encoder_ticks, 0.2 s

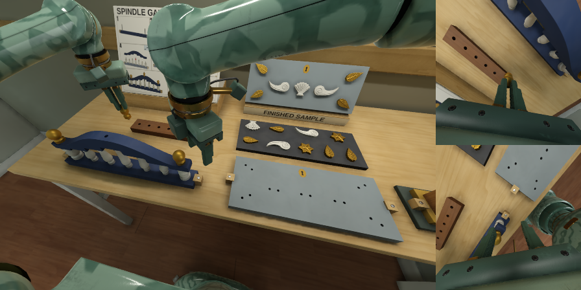R joints 134 -8 -105 91 146 -87 156, 402 106 167, 1 0 -100, -66 -75 0, 54. L joints 108 64 -84 92 134 -123 -79, 531 404 155, 1 1 -100, -51 86 0, 8. Torso joints 222. Base. Head 13 50. Camera 193 17 451, 63 14 -76, 22 -98 0
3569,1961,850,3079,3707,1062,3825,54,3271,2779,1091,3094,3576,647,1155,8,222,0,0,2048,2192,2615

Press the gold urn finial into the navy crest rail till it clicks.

3560,2079,859,3209,3673,1053,3742,54,3350,2823,1065,3199,3674,581,1299,0,222,0,0,2048,2191,2615
